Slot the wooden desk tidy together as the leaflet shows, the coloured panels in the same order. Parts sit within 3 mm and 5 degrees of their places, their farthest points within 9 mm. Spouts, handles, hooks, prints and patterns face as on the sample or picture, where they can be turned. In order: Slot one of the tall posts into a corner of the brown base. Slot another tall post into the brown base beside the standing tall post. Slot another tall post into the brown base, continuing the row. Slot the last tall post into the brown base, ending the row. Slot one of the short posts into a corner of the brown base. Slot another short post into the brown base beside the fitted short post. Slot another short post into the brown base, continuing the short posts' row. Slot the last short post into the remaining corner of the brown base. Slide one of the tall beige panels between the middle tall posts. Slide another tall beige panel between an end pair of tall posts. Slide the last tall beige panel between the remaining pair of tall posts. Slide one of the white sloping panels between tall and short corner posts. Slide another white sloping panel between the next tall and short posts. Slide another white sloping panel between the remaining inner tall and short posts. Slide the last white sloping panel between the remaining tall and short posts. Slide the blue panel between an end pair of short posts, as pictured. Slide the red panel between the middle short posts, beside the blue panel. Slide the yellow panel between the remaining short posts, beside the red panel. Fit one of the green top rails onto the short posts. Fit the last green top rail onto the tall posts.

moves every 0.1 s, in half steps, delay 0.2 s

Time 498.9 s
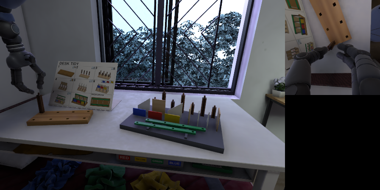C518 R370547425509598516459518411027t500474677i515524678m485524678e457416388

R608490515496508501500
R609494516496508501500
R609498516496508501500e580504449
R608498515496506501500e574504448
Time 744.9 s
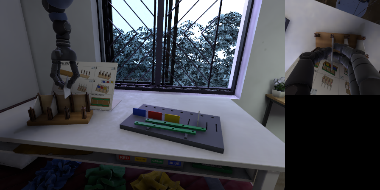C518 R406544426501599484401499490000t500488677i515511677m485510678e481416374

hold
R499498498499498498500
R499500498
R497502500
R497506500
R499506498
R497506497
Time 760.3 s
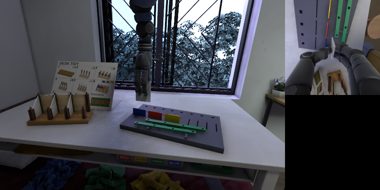C518 R497547415499600497478497402000t500488677i515510678m485511678e526420321

R446490508500462500500
R447490506500464500500
R447490509501462502500
R448490508501462502500
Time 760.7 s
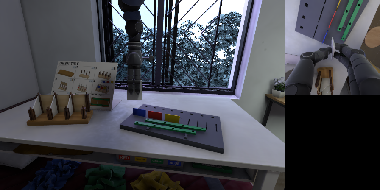C518 R485546417500600496509496400000t500488677i515510678m485511678e522417326

R447488506500462500500
R447488506500464500500
R448490508500464500500e478486530
R447490506500462500500
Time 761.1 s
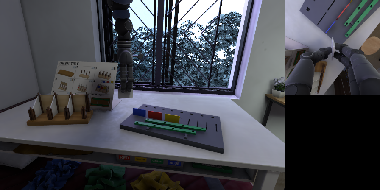C518 R476544419501600497533497406000t500488677i515510678m485511678e519414331

R449490505500462500500
R448490508500464500500
R448490508500462500500
R447490506501462502500
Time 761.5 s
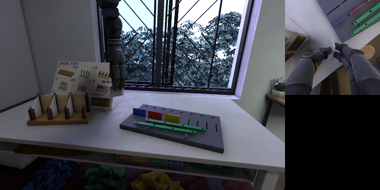C518 R465542421503600497560496420000t500488677i515510678m485511678e514410338

R447490506501462502500
R450490506500464500500e472484529
R448490508500464500500
R447490506500462500500
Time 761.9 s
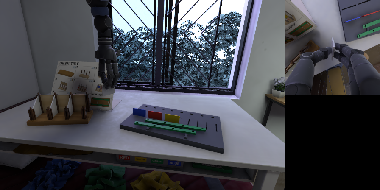C518 R454541422503600498580496440000t500488677i515510678m485511678e509407343

R447490506500462500500
R450490506500462500500
R449492505500464500500
R447494506500462500500
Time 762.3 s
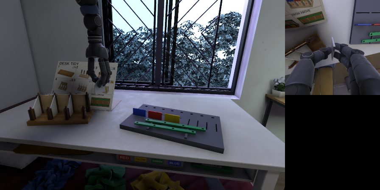C518 R445540424504600499592496461000t500488677i515510678m485511678e503404349

R447494506500462500500
R447494506501462502500e470490526
R451496505501466502500
R457498506500470500500
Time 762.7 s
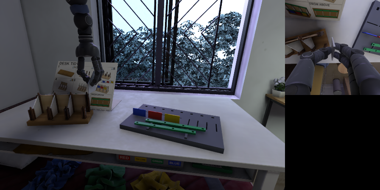C518 R433539425504600500600496491000t500488677i515510678m485511678e496401355

R466502503500476500500
R471504504500482500500
R481506503501488502500
R487506501501492502500
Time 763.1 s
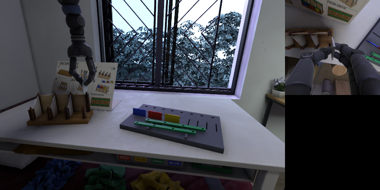C518 R427540426504600500600496506000t500488677i515510678m485511678e491400359

hold
hold
hold
hold
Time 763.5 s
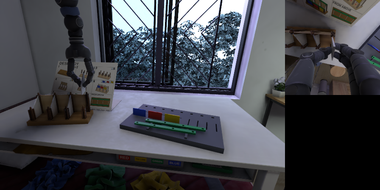C518 R426541426503600501599497510000t500488677i515510678m485511678e491401360

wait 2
R499502498500502497500
R498506501499504496500
R497510500499504496500
R497514500500504497500
R499514498
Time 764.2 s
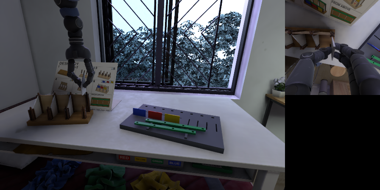C518 R426543427505600500600495508000t500488677i515510678m485511678e490402361

R499510498
R497504500
R496500498
hold
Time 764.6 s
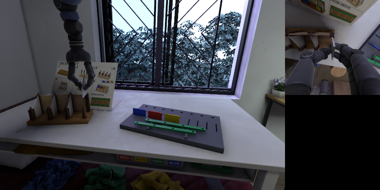C518 R426546427505600500600495507000t500488677i515510678m485511678e490403362

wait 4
R497498500
R497500500498500501500
R497504500
R499506498
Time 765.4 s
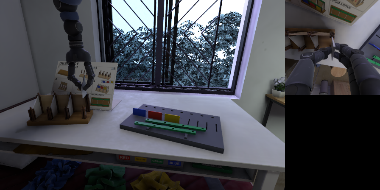C518 R426546427505600500600495507000t500488677i515510678m485511678e490404362

R497506497
R497506497
R496506498
R497506500
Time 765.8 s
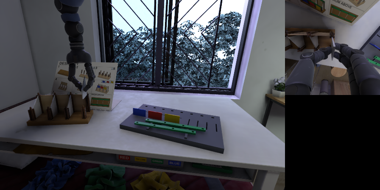C518 R426548427505600500600495507000t500488677i515510678m485511678e490405363

hold
hold
hold
R497504497
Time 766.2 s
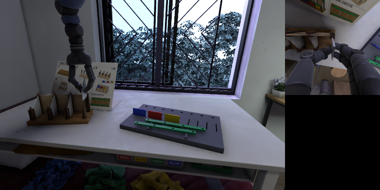C518 R426549427505600500600495507000t500488677i515510678m485511678e490406363

R497512497
R497522497500500497500
R497526500
R496522498
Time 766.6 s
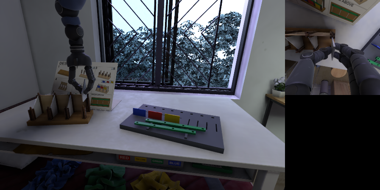C518 R426552427506600500600494507000t500488677i515510678m485511678e489408364

R497516497e500512506
R499510498
R497508500
hold
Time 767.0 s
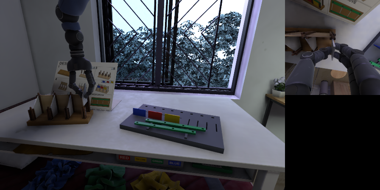C518 R426556427506600500600494507000t500488677i515510678m485511678e489410366

hold
hold
hold
hold
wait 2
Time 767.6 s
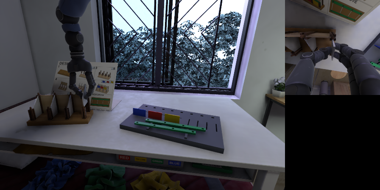C518 R426557427506600500600494507000t500488677i515510678m485511678e489410366

R499500498
R499502498500500503500
R497504497
R499506498
R497506500
R496506498
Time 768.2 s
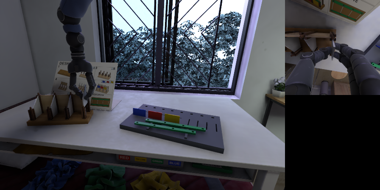C518 R426558427504600500600496507000t500488677i515510678m485511678e490412366

R497506497
R499506498
hold
hold
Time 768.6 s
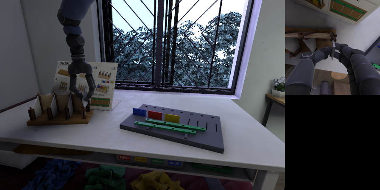C518 R426560427504600500600496507000t500488677i515510678m485511678e490413366

hold
R496506498
R497516497
R497530497500500497500
R499538498e505546512
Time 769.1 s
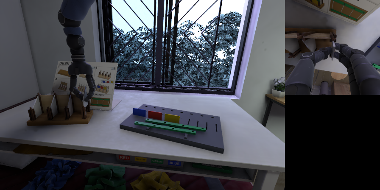C518 R426561427504600500600496507000t500488677i515510678m485511678e489414367

R497538500e512556508
R499530498e515552502
R497520497i500496499
R497512497
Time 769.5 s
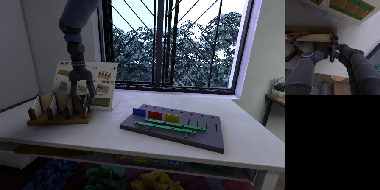C518 R426570427505600500600495507000t500488677i515510678m485511678e491423369

hold
hold
R499500498
hold
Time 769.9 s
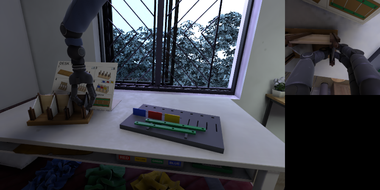C518 R426571427505600500600495507000t500488677i515510679m485511678e491425369

Rt500505498m500497499
Rt500502500i500499500m500499500
Rt500499500i500501500m500501500
Rt500498500i500502500m500502500
Rt500497500i500504500m500504500
Rt500496500i500505500m500505500
Rt500494500i500507500m500505500
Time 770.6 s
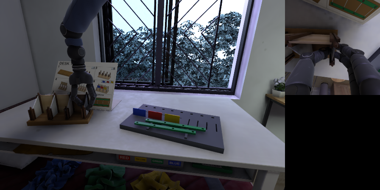C518 R426572426505600500600495507003t500486677i515512679m485513678e491425369

hold
Ri500503499
hold
hold
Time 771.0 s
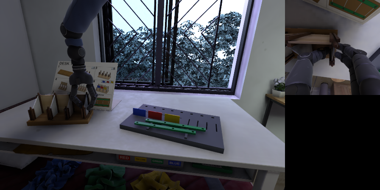C518 R426572427505600500600495507015t500481677i515518679m485518678e491425369

R497496500
R497494500
R499486498i500499500
R499474498500502500500
R503452497500504500500
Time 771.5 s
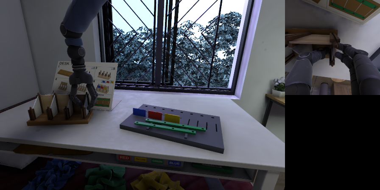C518 R426571427506600500600495507016t500480677i515519678m485518678e491425369

R509434498500510500500
R520426499500520500500
R531432499500528500500
R540448500500534500500e526478466
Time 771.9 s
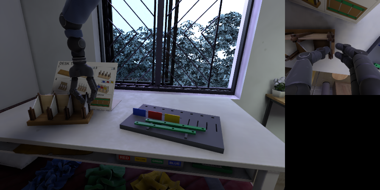C518 R429559426505600500600495499015t500480677i515518678m485518678e494418364

R541464499500538500500e523488472
R543478497499538498500
R543486500499538498500
R541494499500538500500
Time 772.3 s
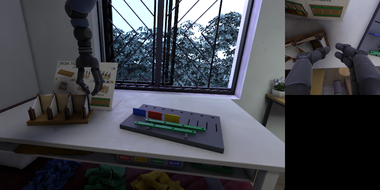C518 R438551426505600499596495473015t500480677i515518678m485518678e500414357

R543498497500538500500
R544502496500538500500
R541504499500536500500
R541506499500538500500
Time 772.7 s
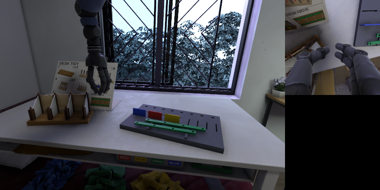C518 R447551426504600497585495447015t500480677i515518678m485518678e505417352

R543508497500538500500
R543510497502538499500e520516480
R543510497502536499500
R543508497502538499500
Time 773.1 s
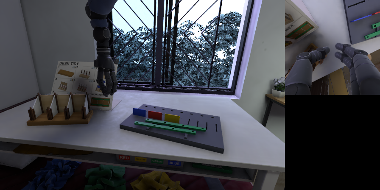C518 R457553426502600497567496426015t500480677i515518678m485518678e510420348

R543510497500538500500
R543510497500538500500
R543510497500538500500
R543510497502538499500
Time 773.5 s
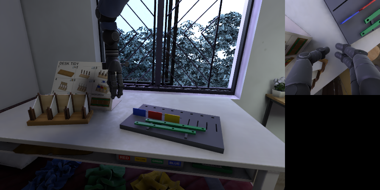C518 R466555426501600496544496410015t500480677i515518678m485518678e514424343

R540508497500536497500
R541508499500536497500
R541510499500538500500e512518487
R543512497500538500500e515518481
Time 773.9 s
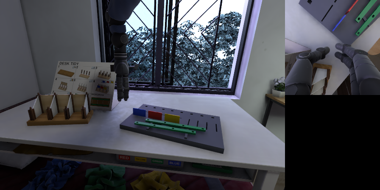C518 R476558426501600496518496402015t500480677i515518678m485518678e518428339

R543512497502538499500e515520481
R543512497502538499500e514520483
R541512499502536499500e511522488
R537514497502532499500
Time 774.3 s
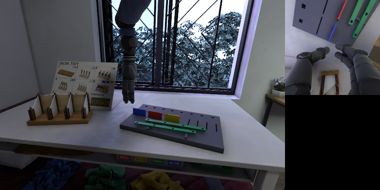C518 R485561425500600496490496401015t500480677i515518678m485518678e521431335

R533514498502530499500
R527514498500526500500
R520512499500520500500
R514510498500512497500
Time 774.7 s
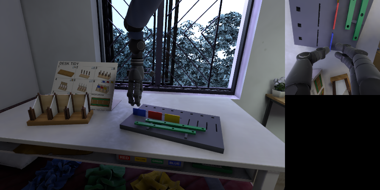C518 R493565425499600497468497405015t500480677i515518678m485518678e523435332

R506508498500508497500
R500504497
R499500498
hold
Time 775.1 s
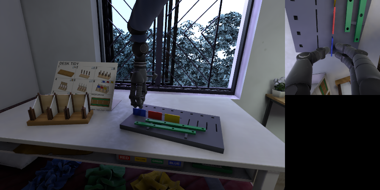C518 R495567425499600497462497408015t500480677i515518678m485518678e523437332

hold
R496506498
R496518498
R497532500
R497540500
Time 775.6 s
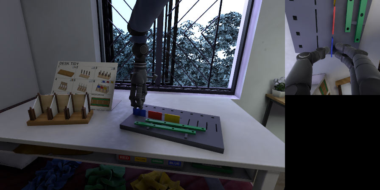C518 R495569425500600497462497408015t500480677i515518678m485518678e523438332

R497534500
R497520497
R499504498
hold
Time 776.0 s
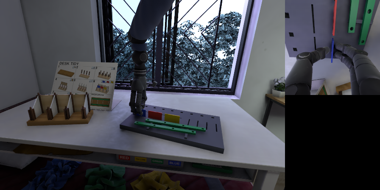C518 R495577426499600497462497408015t500480677i515518678m485518678e523442334

hold
Rt500505500i500496500m500495500
Rt500506500i500495500m500494500
Rt500506500i500495500
Rt500506500i500495500m500494500
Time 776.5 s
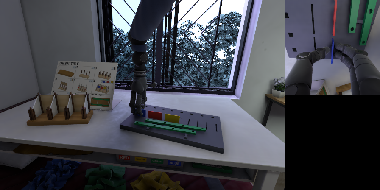C518 R495577425500600497462497408011t500482677i515516678m485516678e523443334

Rt500506500i500495500m500494500
Ri500495500m500494500
R496498498t500503499i500499500m500498499
Rt500506497i500497498m500496497
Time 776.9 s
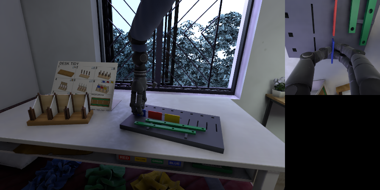C518 R495577425500600497462497408001t500488678i515511679m485511679e523442334

R497496500m500496497
R499488498t500506497i500496498
R497476500m500495498e498488501
R496462498e499478498
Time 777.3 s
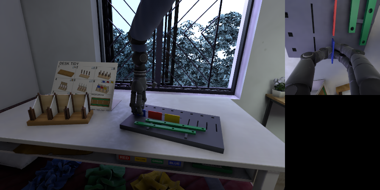C518 R495577425500600497462497408000t500489677i515512678m485511678e523442334

R492448499
R475440495500498500500
R452436497500494500500
R427444492500492500500
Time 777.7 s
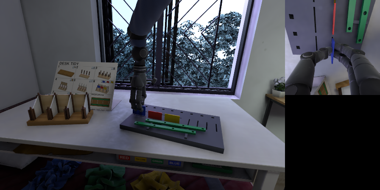C518 R493567425500600497462497407000t500489677i515512678m485511678e523436332

R404452491500490500500
R394462488498488501500e481478527
R392472488498486501500
R392476488498486501500
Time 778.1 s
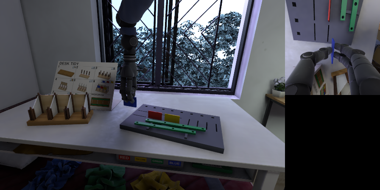C518 R475557423500600498469498405000t500489677i515512678m485511678e521431335

R390480487498488501500
R390478487498488501500
R392480488498488501500e466490546
R389478488500486500500e461488550
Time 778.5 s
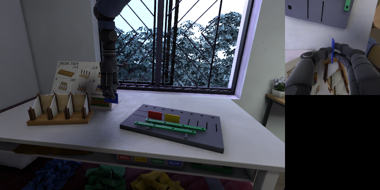C518 R455554421500600497477497403000t500489677i515512678m485511678e515429343

R390480487500486500500e458488550
R390480487498488501500
R390480487498488501500e452488552
R389478488498486501500e438460557
